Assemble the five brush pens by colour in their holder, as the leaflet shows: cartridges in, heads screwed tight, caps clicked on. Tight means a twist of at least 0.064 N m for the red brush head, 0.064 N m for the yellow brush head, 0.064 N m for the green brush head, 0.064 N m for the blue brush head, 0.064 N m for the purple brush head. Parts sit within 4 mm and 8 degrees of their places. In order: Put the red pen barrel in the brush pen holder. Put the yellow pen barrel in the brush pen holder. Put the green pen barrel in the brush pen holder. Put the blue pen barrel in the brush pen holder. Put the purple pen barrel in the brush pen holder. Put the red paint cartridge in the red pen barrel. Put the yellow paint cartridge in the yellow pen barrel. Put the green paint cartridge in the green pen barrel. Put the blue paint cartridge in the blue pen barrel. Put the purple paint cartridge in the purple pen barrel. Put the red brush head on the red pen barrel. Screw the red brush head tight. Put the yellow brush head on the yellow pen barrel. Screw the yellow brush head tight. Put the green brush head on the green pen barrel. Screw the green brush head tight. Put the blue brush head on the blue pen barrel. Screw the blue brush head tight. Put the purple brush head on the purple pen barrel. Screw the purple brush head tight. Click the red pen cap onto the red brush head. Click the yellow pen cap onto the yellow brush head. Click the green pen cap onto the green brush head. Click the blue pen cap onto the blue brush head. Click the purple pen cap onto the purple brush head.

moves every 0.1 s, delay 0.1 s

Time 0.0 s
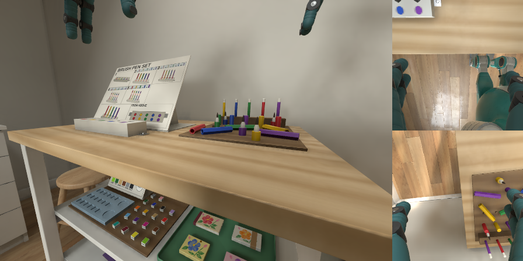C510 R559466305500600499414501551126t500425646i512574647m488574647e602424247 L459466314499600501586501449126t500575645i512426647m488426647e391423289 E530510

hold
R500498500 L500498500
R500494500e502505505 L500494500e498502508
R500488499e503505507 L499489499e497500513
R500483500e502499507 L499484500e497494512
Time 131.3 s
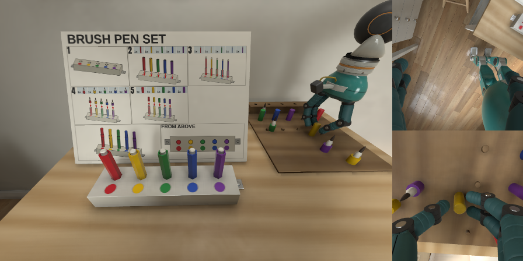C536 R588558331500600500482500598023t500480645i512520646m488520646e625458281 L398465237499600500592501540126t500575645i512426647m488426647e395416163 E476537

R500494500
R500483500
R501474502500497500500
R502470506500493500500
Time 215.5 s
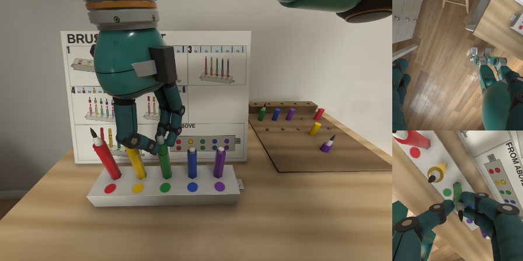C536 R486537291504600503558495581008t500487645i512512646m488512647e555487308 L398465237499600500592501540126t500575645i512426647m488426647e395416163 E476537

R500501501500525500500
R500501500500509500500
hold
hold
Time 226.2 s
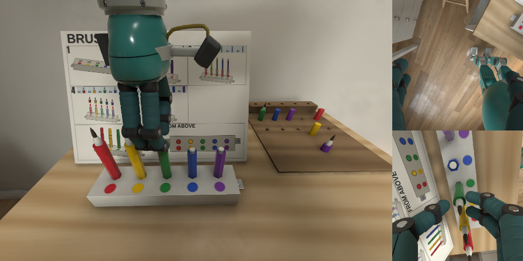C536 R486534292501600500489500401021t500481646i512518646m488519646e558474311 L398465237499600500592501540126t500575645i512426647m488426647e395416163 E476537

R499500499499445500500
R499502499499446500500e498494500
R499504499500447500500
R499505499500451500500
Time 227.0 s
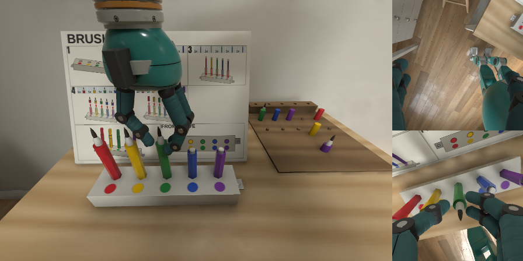C536 R486537291502600500598499480021t500481646i512518646m488519646e557472311 L398465237499600500592501540126t500575645i512426647m488426647e395416163 E476537

hold
Rt500505500i500496500m500496500
Rt500506500i500495500
Rt500506500m500496500
Rt500506500i500495500m500496500
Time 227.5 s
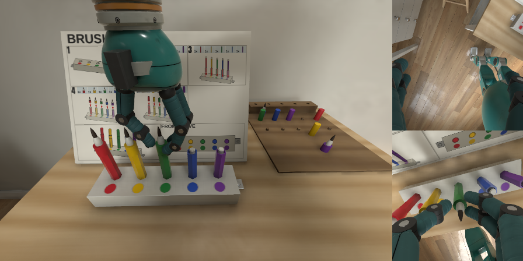C536 R486537291501600500598499482015t500484646i512516647m488516646e557472311 L398465237499600500592501540126t500575645i512426647m488426647e395416163 E476537

Rt500500499i500499500m500495500
Rt500506497i500496498m500496498
Rt500512494i500491496m500492496
Rt500518492i500488495m500490495
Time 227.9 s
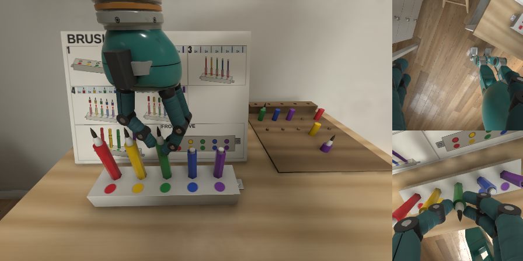C536 R486537291501600500598499481012t500485646i512514647m488514647e557472311 L398465237499600500592501540126t500575645i512426647m488426647e395416163 E476537

R500500500500503500500
R500500501500517500500t500515493m500490496
R500501501500532500500m500489496
R500501501500545500500
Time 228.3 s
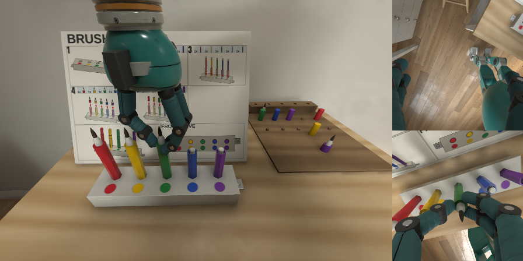C536 R486537292502600500596499471008t500488645i512513646m488514646e557472311 L398465237499600500592501540126t500575645i512426647m488426647e395416163 E476537

R501501500500551500500
R501501500501554500500
R501500500501555500500
R501500500500554500500e502502500
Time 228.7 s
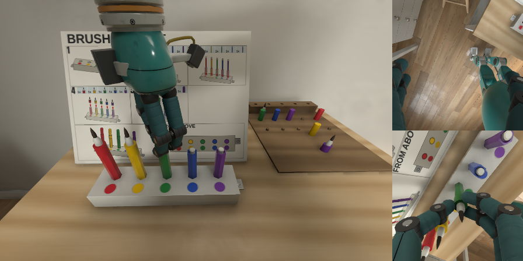C536 R486537292501600500553499415008t500488645i512513646m488514646e557475311 L398465237499600500592501540126t500575645i512426647m488426647e395416163 E476537

R501501500500554500500
R501500500501554500500
R501500500501555500500
R501500500500555500500
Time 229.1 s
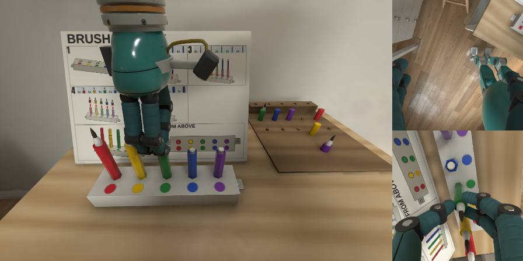C536 R486537292501600500476500403008t500488645i512513646m488514646e558476310 L398465237499600500592501540126t500575645i512426647m488426647e395416163 E476537

R501500499500554500500
R501501499500554500500
R501501499501555500500
R500500499501554500500
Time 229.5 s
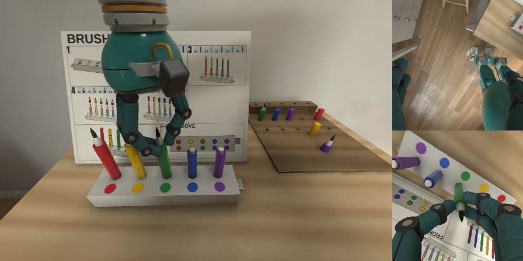C536 R487537292501600500413501450008t500488645i512513646m488514646e558479310 L398465237499600500592501540126t500575645i512426647m488426647e395416163 E476537

R500500499500554500500e499505499
R500501499500554500500
R500501499500555500500
R499500499500555500500
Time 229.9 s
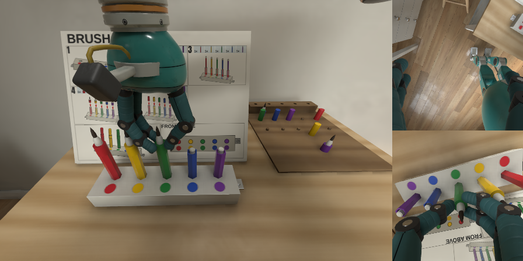C536 R487537291501600500404501528008t500488645i512513646m488514646e559482310 L398465237499600500592501540126t500575645i512426647m488426647e395416163 E476537

R499500499501554499500
R499501500501554499500
R499501500500554500500
R499501500500554500500
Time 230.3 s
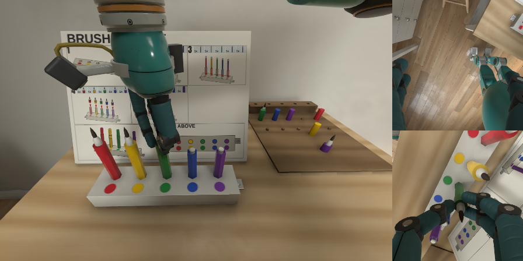C536 R486537291502600500454501589008t500488645i512513646m488514646e558486309 L397465237499600500592501540126t500575645i512426647m488426647e395416163 E476537

R499500500501555500500e499506498
R499500500501555500500e500495501
R499501500501554500500e500494502
R500501501500548500500
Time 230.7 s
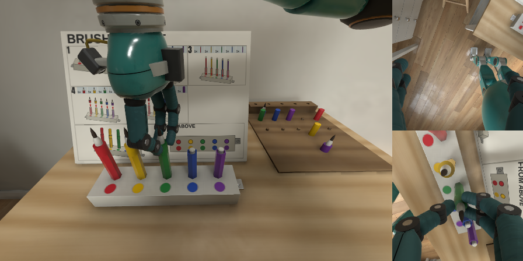C536 R486537291501600500533500594008t500488645i512513646m488514646e557488308 L398465237499600500592501540126t500575645i512426647m488426647e395416163 E476537

R500500501500541500500
R500500501500525500500
R500501500500509500500
hold
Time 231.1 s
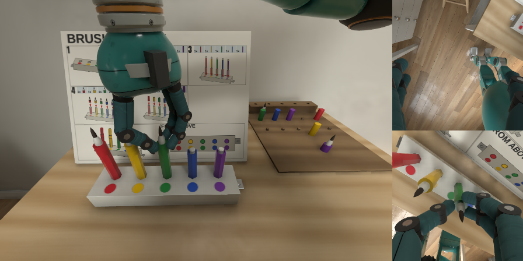C536 R486537291501600500579499562008t500488645i512513646m488514646e557489308 L398465237499600500592501540126t500575645i512426647m488426647e395416163 E476537

hold
R500500500t500511496i500491497m500491497
R500499500t500504499i500497499m500497499
Rt500499500i500501500m500501500
R500498500500497500500t500498500i500502500m500502500
R500496500500483500500t500497499i500503500m500503500
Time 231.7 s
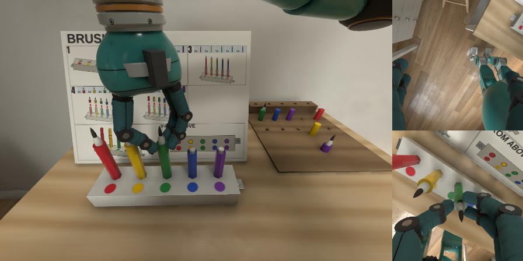C536 R486537291501600500580499561011t500487646i512514646m488515646e557489308 L398465237499600500592501540126t500575645i512426647m488426647e395416163 E476537

R500494500500466500500i500503500m500503500
R501494499500454500500t500498500
R501496499499448500500t500497500i500501500m500501500
R501498500499445500500t500497500
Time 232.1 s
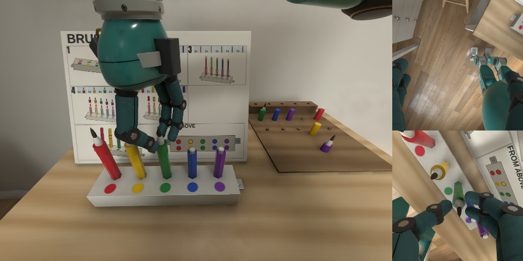C536 R486535291501600500538499593017t500484645i512518646m488518646e557486308 L398465237499600500592501540126t500575645i512426647m488426647e395416163 E476537

R501500500499445500500t500497500e502489503
R501500500500445500500
R501500501500444500500i500501500
R501500501499445500500
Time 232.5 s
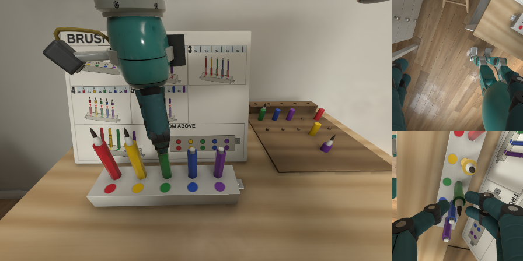C536 R486535291501600500458500591021t500481645i512518646m488518646e558482310 L398465237499600500592501540126t500575645i512426647m488426647e395416163 E476537

R501500501499444500500
R500500501499445500500
R500500501500445500500
R500500501500444500500
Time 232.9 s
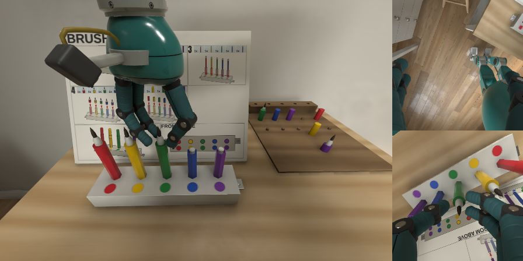C536 R487535291501600500405501531021t500480645i512519647m488518646e558479310 L398465237499600500592501540126t500575645i512426647m488426647e395416163 E476537

R500499501499444500500
R500500501499445500500
R500500501500445500500e500491501
R499500501500444500500
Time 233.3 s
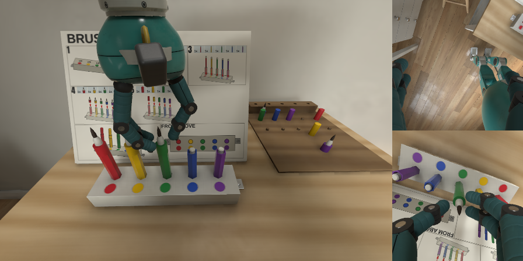C536 R487535292501600500413501451021t500480645i512519647m488518646e558477310 L398465237499600500592501540126t500575645i512426647m488426647e395416163 E476537

R499499501500444500500
R499501500499444500500
R499500500499445500500
R499500500500444500500
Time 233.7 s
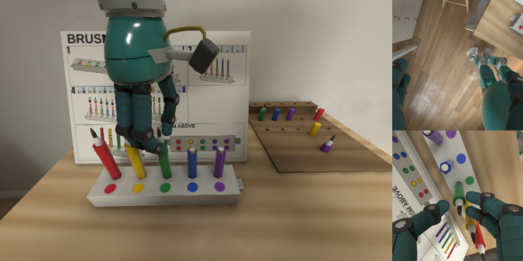C536 R486535292501600500467500406021t500480645i512519647m488518646e558474311 L398465237499600500592501540126t500575645i512426647m488426647e395416163 E476537

R499500500500444500500
R499501500500444500500
R499503500499445500500
R499506499499450500500
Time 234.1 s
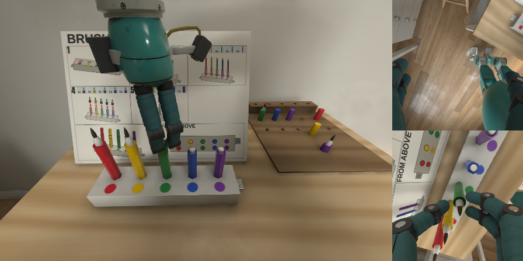C536 R486535292501600500556499417021t500480645i512519647m488518646e557473311 L398465237499600500592501540126t500575645i512426647m488426647e395416163 E476537

R499507499500458500500
R500505500500475500500e499497500
R500501500
hold
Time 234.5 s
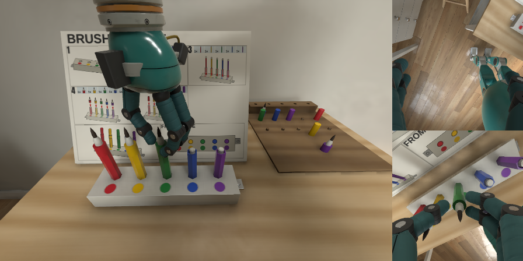C536 R486537292502600500589498454021t500480645i512519647m488518646e557472311 L398465237499600500592501540126t500575645i512426647m488426647e395416163 E476537

hold
Rt500503500i500496500m500497500
Rt500504500i500495500m500496500
Ri500495500m500496500
Rt500504500i500495500m500496500
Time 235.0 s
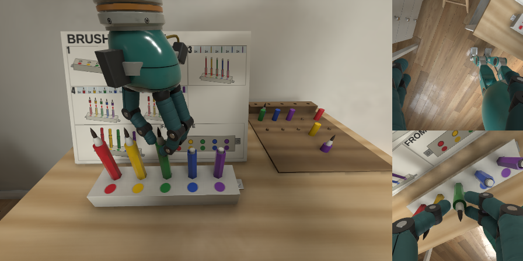C536 R486537292502600500588498453017t500483645i512516647m488516646e557472311 L398465237499600500592501540126t500575645i512426647m488426647e395416163 E476537

Rt500504500i500495500m500496500
Rt500499500i500499500m500495500
Rt500505498i500496498m500496498
R500501500t500511495i500492496m500493496
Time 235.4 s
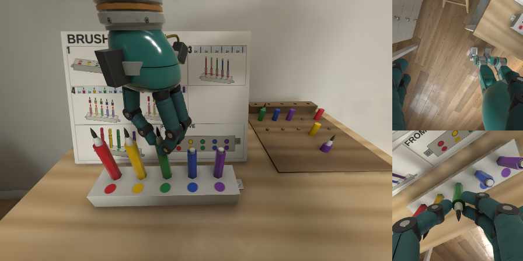C536 R486537292501600500588499453012t500484646i512513647m488513647e557472311 L398465237499600500592501540126t500575645i512426647m488426647e395416163 E476537

R500501500500502500500t500517492i500488495m500490495
R500501500500516500500t500515493i500489496
R500501501501532500500
R501501501501544500500t500514494
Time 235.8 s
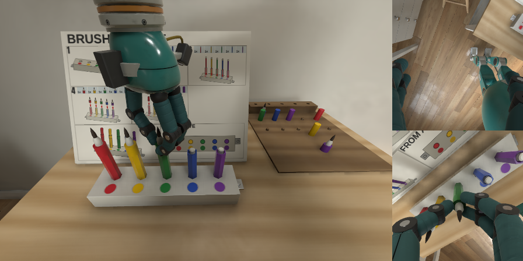C536 R486537292502600500580499440009t500486644i512511646m488512646e557472311 L398465237499600500592501540126t500575645i512426647m488426647e395416163 E476537

R501501500500549500500
R501501500500552500500
R501501501501552500500
R501501500501553500500
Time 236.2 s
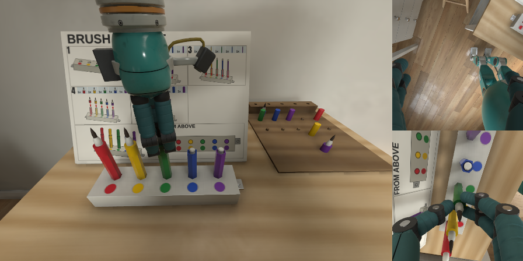C536 R486538292501600500520499402009t500486644i512511646m488512646e557475311 L398465237499600500592501540126t500575645i512426647m488426647e395416163 E476537

R501501500500553500500
R501501500500553500500
R501501500501553500500e501503500
R501501499501552500500
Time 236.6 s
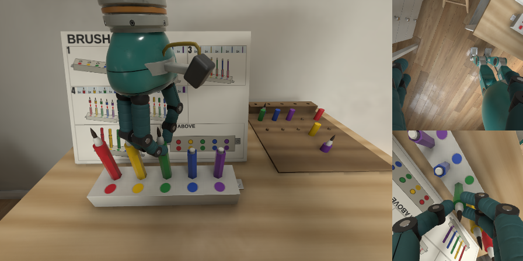C536 R486538292501600500445500417008t500487644i512511646m488512646e558477310 L398465237499600500592501540126t500575645i512426647m488426647e395416163 E476537

R501501500500552500500
R501501499500553500500
R501501499500553500500
R500501499500553500500
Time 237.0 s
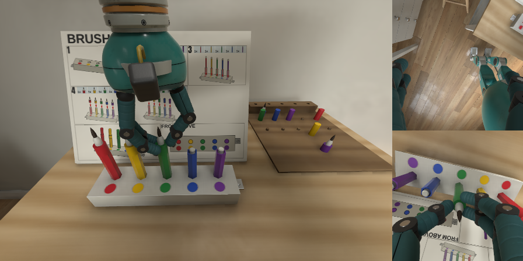C536 R487537291501600500402501480008t500487644i512511646m488512646e559479310 L398465237499600500592501540126t500575645i512426647m488426647e395416163 E476537

R500501499500551499500
R500501499501547499500
R500501500501540500500
R500501500500524500500
